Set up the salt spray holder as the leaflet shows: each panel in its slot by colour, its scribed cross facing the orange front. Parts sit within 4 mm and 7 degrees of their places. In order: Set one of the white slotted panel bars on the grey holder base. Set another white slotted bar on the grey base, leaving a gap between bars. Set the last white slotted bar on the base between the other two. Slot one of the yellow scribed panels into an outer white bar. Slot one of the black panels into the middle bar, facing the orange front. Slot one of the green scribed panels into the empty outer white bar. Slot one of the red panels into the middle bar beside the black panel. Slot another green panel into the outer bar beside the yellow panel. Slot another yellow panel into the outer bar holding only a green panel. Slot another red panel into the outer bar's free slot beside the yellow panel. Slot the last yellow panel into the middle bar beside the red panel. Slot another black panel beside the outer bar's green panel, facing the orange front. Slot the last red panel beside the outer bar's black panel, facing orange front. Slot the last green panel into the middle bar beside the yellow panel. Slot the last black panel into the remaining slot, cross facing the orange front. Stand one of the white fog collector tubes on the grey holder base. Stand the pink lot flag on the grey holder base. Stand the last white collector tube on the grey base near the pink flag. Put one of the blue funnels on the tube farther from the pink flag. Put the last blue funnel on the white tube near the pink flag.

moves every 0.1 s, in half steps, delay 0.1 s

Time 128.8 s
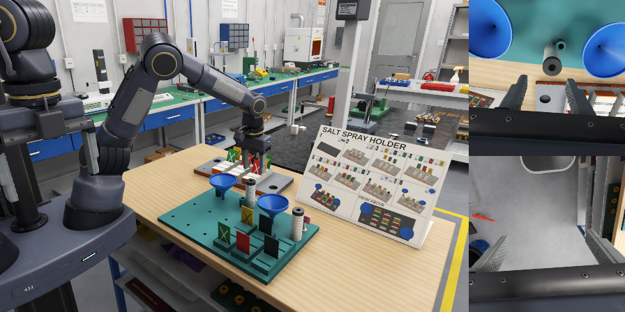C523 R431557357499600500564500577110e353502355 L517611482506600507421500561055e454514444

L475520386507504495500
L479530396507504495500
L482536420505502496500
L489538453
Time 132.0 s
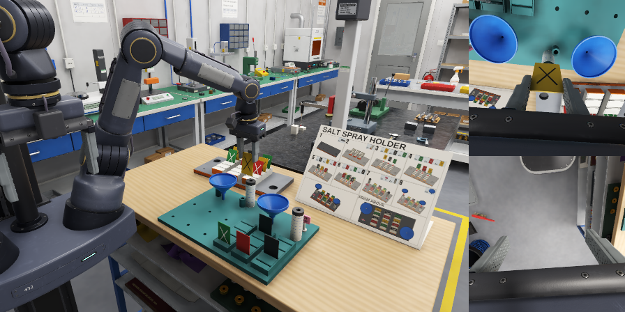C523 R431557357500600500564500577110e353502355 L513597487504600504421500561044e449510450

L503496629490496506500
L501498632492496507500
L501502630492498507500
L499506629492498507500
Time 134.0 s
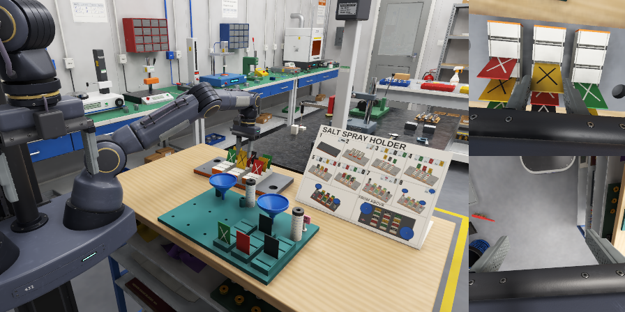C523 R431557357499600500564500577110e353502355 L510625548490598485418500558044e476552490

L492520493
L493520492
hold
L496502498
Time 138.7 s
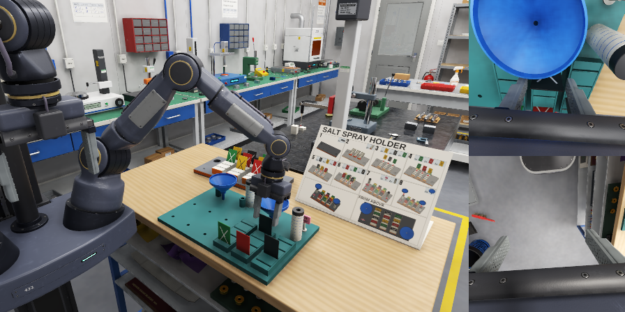C523 R431557357499600500564500577110e353502355 L524631440489599487578500437055e468525453

L498498499500500500460
L496496500500500500460
L497496501500500500490
L498498499500500500490
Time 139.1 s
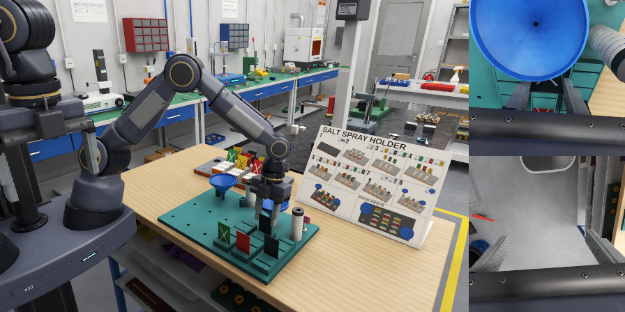C523 R431557357500600500564500577110e353502355 L524631440489599487578500437044e468525453

L498488499500500500490
L496468498
L496440503
L496418507500496500500
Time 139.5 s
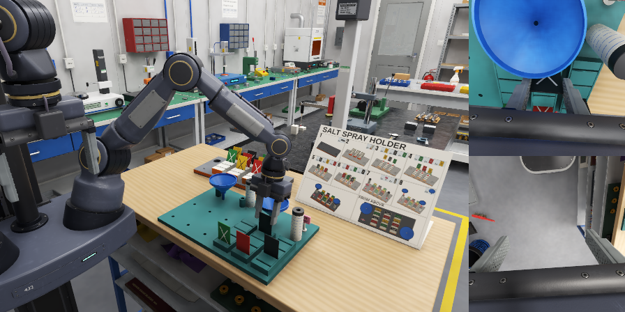C523 R431557357499600500564500577110e353502355 L524627440489599487578500437044e466522454

L492402523502484501500
L488394543503468504500
L483398573505448507500
L477420597508430511500
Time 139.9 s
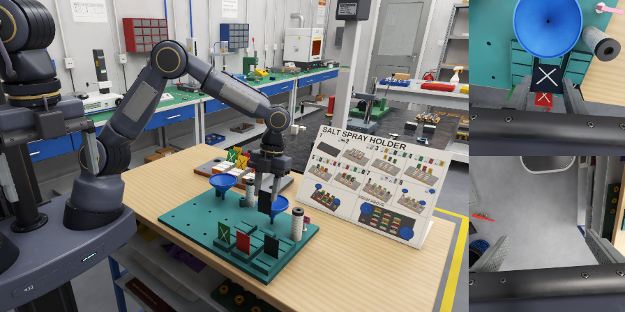C523 R431557357499600500564500577110e353502355 L523610445490599487585501447044e459516457

L475446614509420512500
L473468622509414512500
L473484626509410512500
L473494631509408512500e504506514
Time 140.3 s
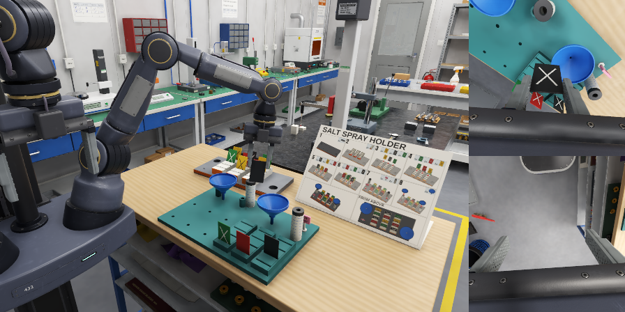C523 R431557357499600500564500577110e353502355 L518597471490599486599512509044e451512464

L473498626509410512500
L472498628509408512500
L474498624509412512500
L473498626509410512500
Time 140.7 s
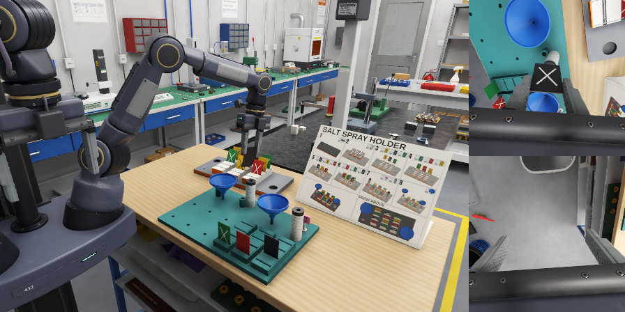C523 R431557357500600500564500577110e353502355 L513597494490599486576517563044e454514467

L472498628511408513500
L471498625509412512500
L472498624509412512500
L473500626509410512500
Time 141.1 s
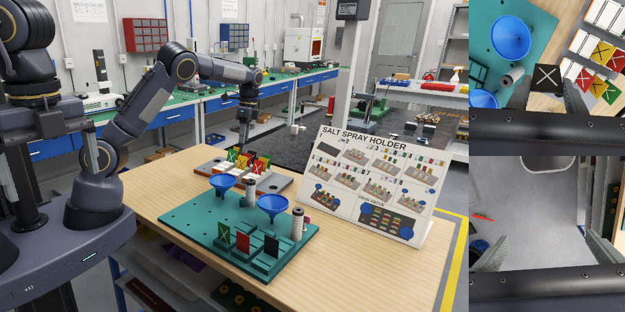C523 R431557357500600500564500577110e353502355 L508597524490598486512515598044e464525476

L471506625509408512500
L469518622509410512500
L465536606509416512500
L464556588509426509500
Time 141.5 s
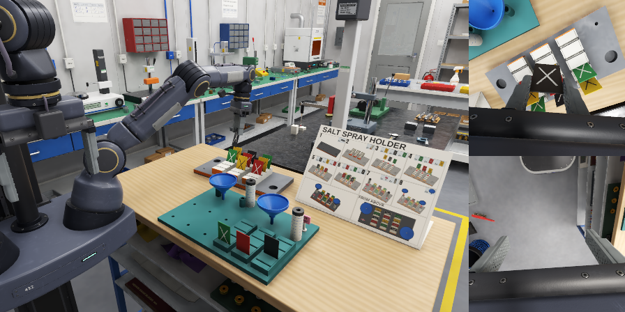C523 R431557357500600500564500577110e353502355 L502599550490598486448507585044e468541493

L466572559506442506500e508556540
L468584530504460505500
L476580507503476504500
L483560493502490501500
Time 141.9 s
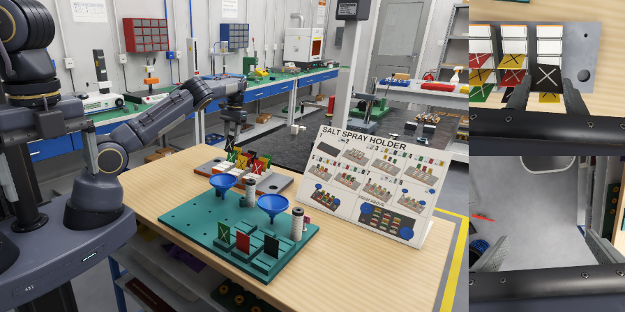C523 R431557357500600500564500577110e353502355 L496613561490598485421501561044e470549498

L488540489502496501500
hold
L496500498
hold
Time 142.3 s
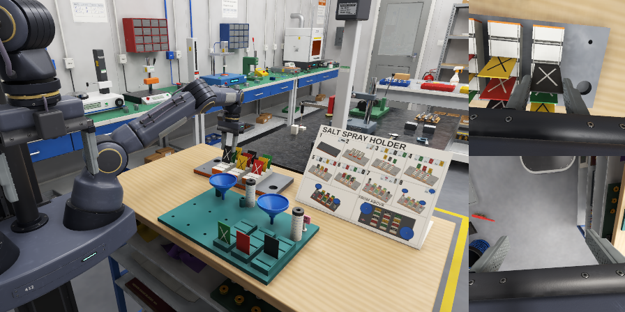C523 R431557357500600500564500577110e353502355 L494623560490598486418500557044e471550496

hold
L497504496
L498510495501500498500
L496516491
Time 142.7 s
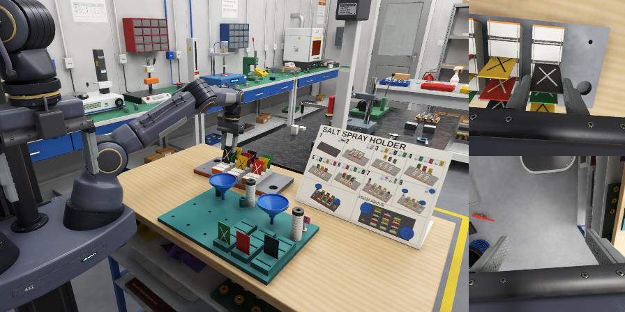C523 R431557357500600500564500577110e353502355 L494624559490599486418500557044e472550496

L494518490
L492526489
L493526492
L495512497
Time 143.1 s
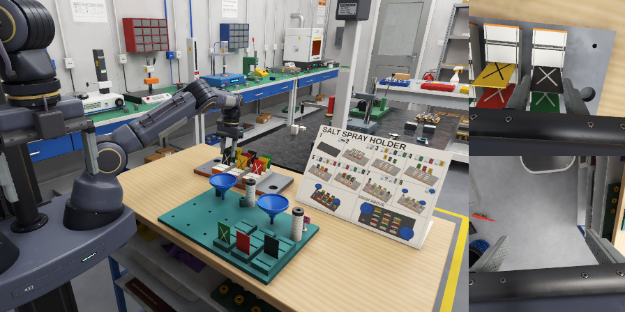C523 R431557357499600500564500577110e353502355 L493628557490599486418500557044e472550495

hold
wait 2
L497500501500500500511
hold
hold
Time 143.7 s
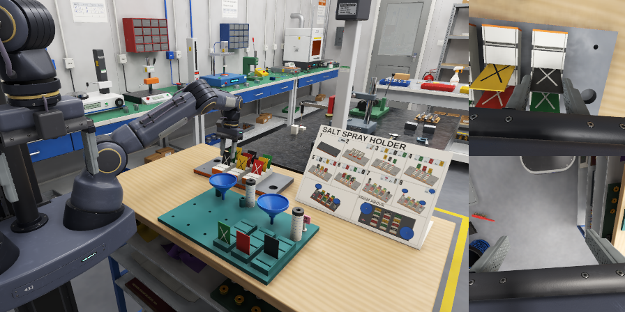C523 R431557357500600500564500577110e353502355 L493629557490598486418500557044e473550495

hold
hold
hold
L501484503
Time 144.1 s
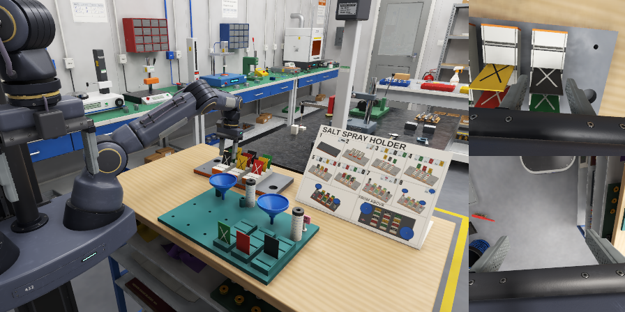C523 R431557357500600500564500577110e353502355 L493629557490599486418500557055e473550494

L506460510
L511436501499510497500
L516422475498530495500
L519426435499554490500
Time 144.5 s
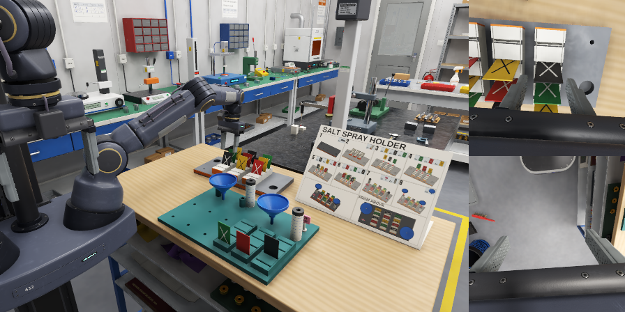C523 R431556357500600500564500577110e353502355 L495620558491599486421501562055e471548495

L517448398498574487500e486412415
L511472374498584487500e476408405
L510486367497586489500
L508492366497586489500
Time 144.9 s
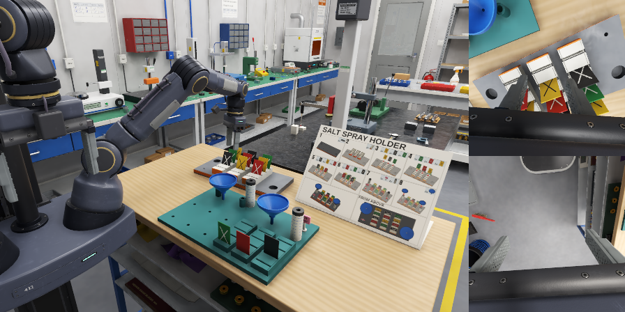C523 R431557357499600500564500577110e353502355 L499611532493599490472508596055e465526475

L507498370497584489500
L507498365497588489500
L506498367498586492500
L506498367499584493500
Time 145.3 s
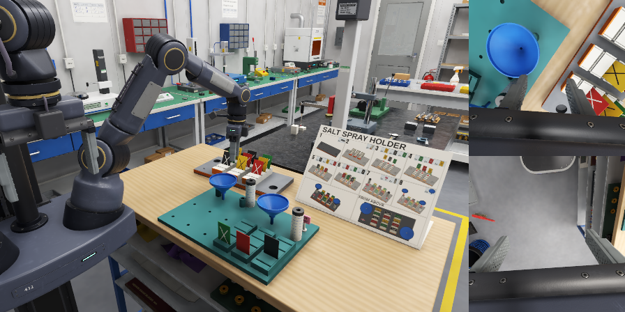C523 R431557357499600500564500577110e353502355 L501610508495600492527509596055e454515468

L508498368500584491500
L508498368500584491500
L505498364499586493500
L505498364499586493500
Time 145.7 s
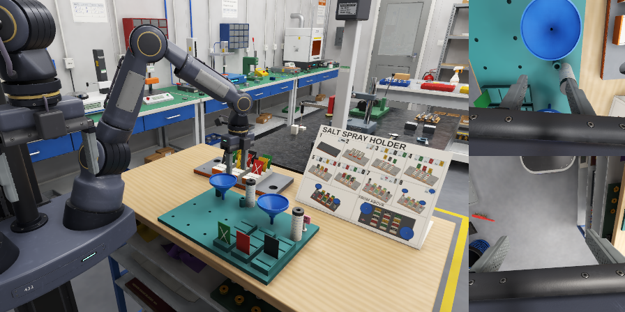C523 R431557357499600500564500577110e353502355 L503611476496600495583506555055e442508465

L509498366499586493500
L507500370500584496500
L506502371502582496500
L505506373502580496500
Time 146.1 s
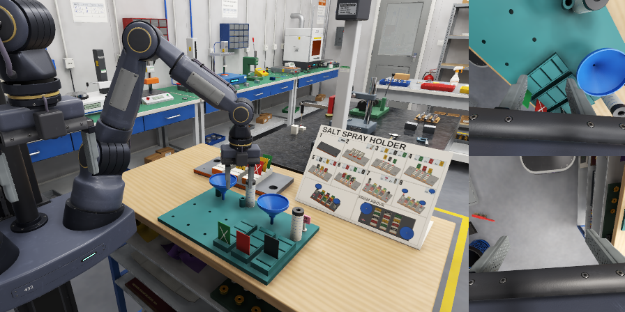C523 R431557357499600500564500577110e353502355 L505611448498600498600502496055e443507461

L506510378500578496500
L505520389500572496500e530514448
L505530407502560496500
L501538430501544498500
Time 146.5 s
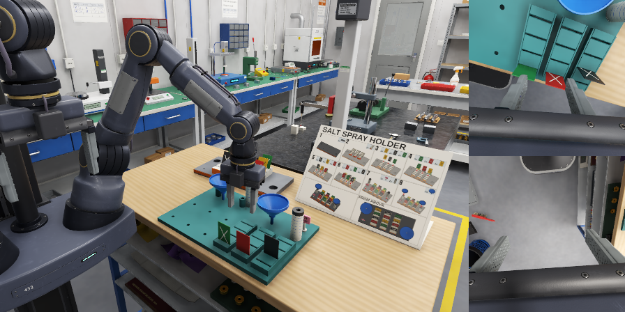C523 R431557357500600500564500577110e353502355 L507615425500600500584500446055e449510450

L500540462501524498500
L500532484498510499500
hold
L498502499500500500500
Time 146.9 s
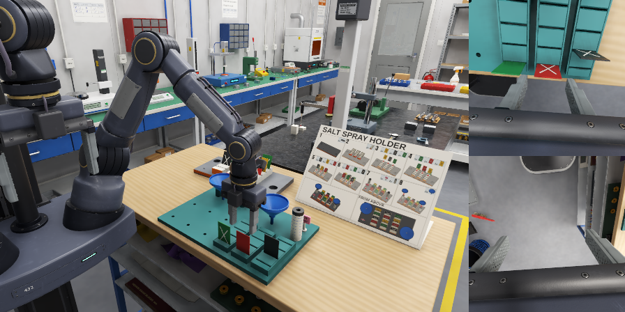C523 R431557357500600500564500577110e353502355 L507622419500600500578500437055e453513446

hold
hold
L497514501
L497532501
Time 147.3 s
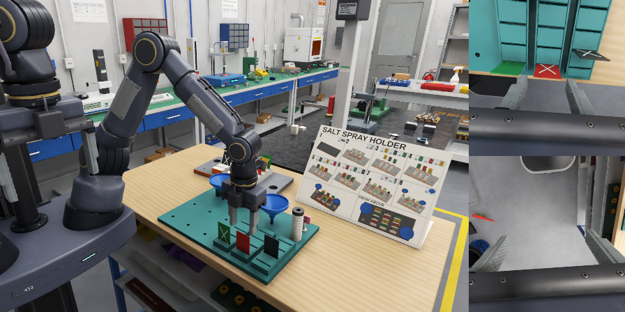C523 R431557357500600500564500577110e353502355 L507623419500600501578500437055e454513446

L498540499
L498534499
L497526501
L497514501498500499460
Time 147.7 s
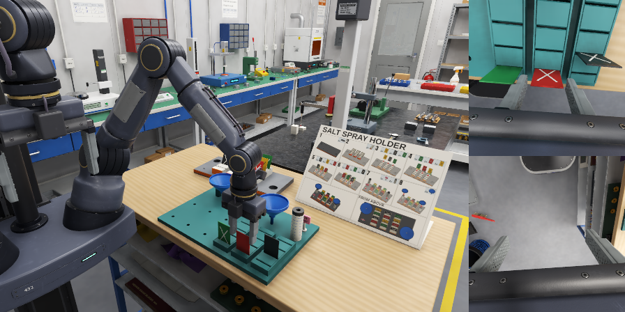C523 R431557357500600500564500577110e353502355 L507631419500600501578501437055e457516443

L497506501498500499460
L497500501501500498460
hold
L498498499
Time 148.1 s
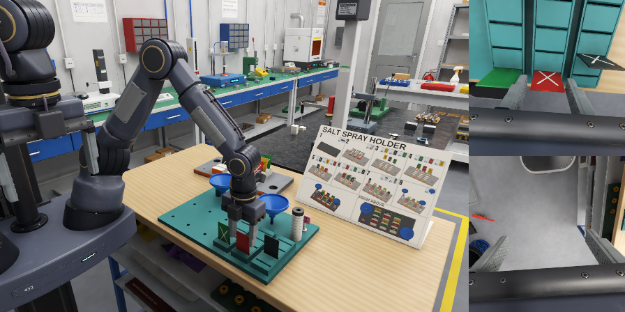C523 R431557357500600500564500577110e353502355 L507632419500600500578500437050e458516443

L498498499500500500460
L498496499500500500490
L497478501500500500490
L498456504500500500490
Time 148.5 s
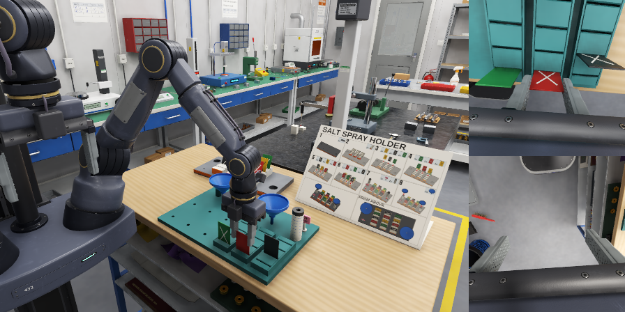C523 R431557357499600500564500577110e353502355 L507630419500600501578500437044e457516443

L498430508498496499500
L495414518497488501500
L493402546496470503500
L491410577497450505500
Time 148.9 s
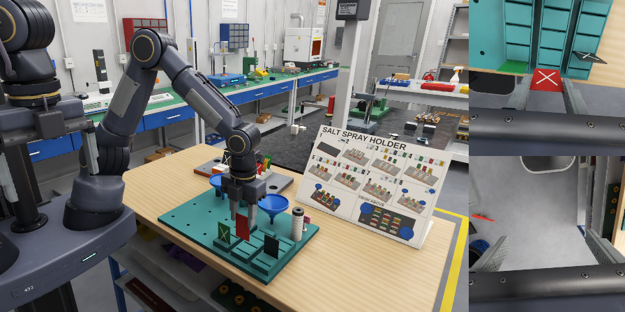C523 R431557357499600500564500577110e353502355 L507616422500600499581499442044e451511449

L487426604496430507500
L484452619495422509500
L485474626495418509500
L485488628497416510500
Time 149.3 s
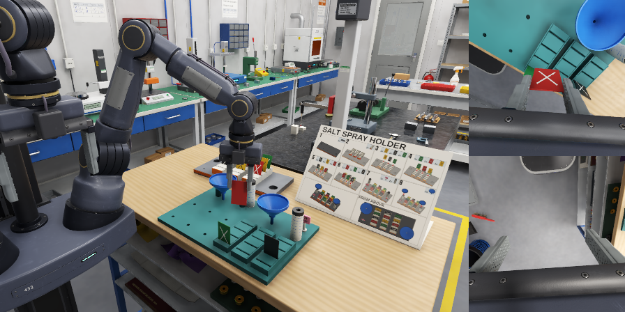C523 R431557357500600500564500577110e353502355 L504603444497600495599503489044e440506462

L483496632498412512500
L484498630498414512500
L484496632499412515500
L485496633500414516500
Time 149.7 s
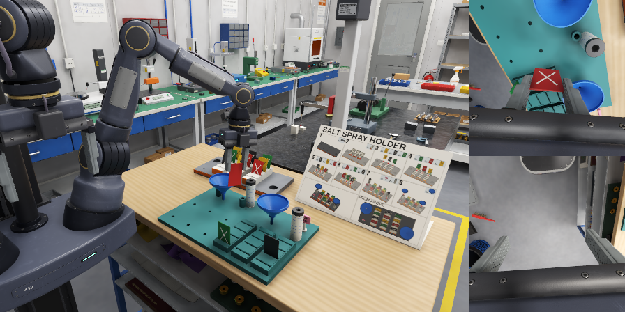C523 R431557357500600500564500577110e353502355 L502602471493599489586512550044e437506467

L484498632502414517500e548518492
L483498632502414517500e561528492
L485498628504416518500
L484498630503418520500
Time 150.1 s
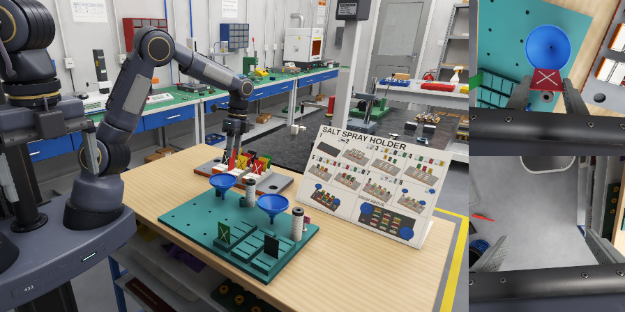C523 R431557357500600500564500577110e353502355 L499602499489598483538520590044e446510467

L483498634505416521500
L482498631507416522500
L482504627506418523500
L481512624506418523500
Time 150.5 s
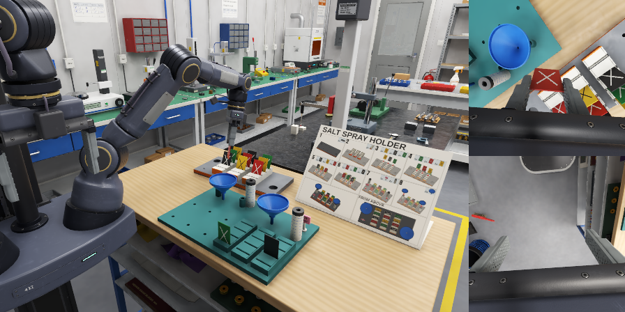C523 R431557357500600500564500577110e353502355 L496602527484596479476517595044e462523473

L480528614507422524500
L476542599508428523500
L474562570507444517500
L473576542505458512500
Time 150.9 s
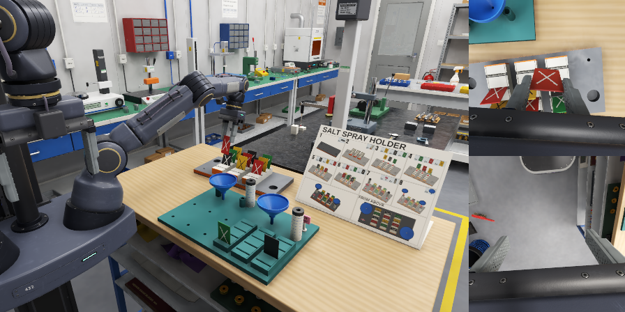C523 R431557357500600500564500577110e353502355 L491611551481594473425504566044e471547495

L479570514503476506500
L486550497
L492526493502498501500
hold
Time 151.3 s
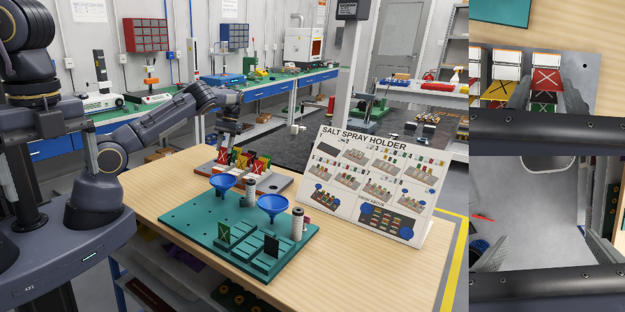C523 R431557357500600500564500577110e353502355 L488622552481594472418500557044e472552497

hold
hold
L497504496497502501500e505512498
L497512494
L496518491
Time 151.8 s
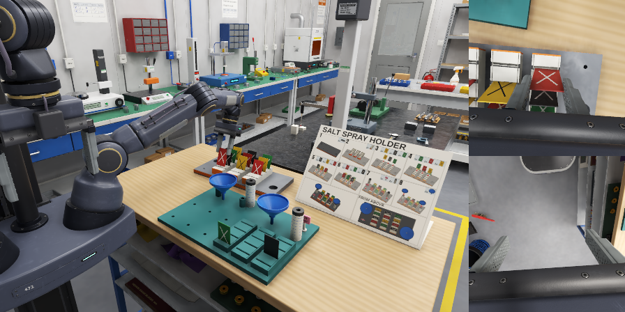C523 R431557357500600500564500577110e353502355 L488624551480594471418500558044e473553496

L493518492
L492520493
L492520493
L494512494500502500500
